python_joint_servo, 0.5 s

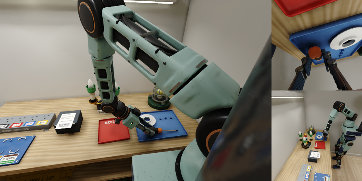R joints -42 60 -9 111 -42 46 -16, 385 31 45, 2 -72 -70, 100 2 1, 32. Torso joints 453. Base. Camera -87 187 580, 85 -13 -51, -14 -99 2
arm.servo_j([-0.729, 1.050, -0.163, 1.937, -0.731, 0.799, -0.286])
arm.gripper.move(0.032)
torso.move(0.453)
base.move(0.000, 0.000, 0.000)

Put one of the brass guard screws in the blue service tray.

arm.servo_j([-0.721, 1.078, -0.157, 1.917, -0.726, 0.785, -0.281])
arm.gripper.move(0.050)
